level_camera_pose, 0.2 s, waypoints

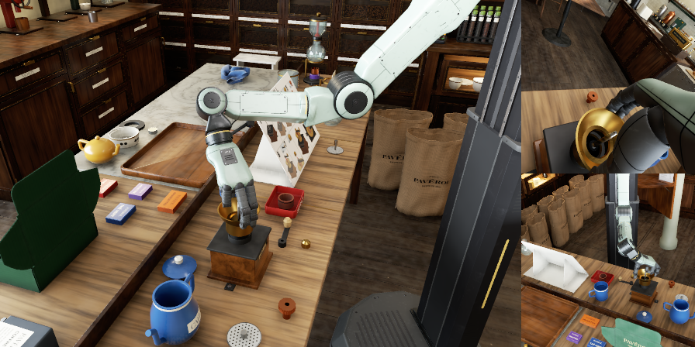R -53 627 873, 0 100 0, 39 0 -92, 97, tips 20 -3 149, 31 114 150, 8 113 150, -13 52 68. Base. Camera 817, 0 52 86, 100 0 0
R487657468500600500539500408097t500500500i500500500m500500500r500500500 B500500500

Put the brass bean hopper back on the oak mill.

R487660468500600500545500411083t500511502i499495501m500494500
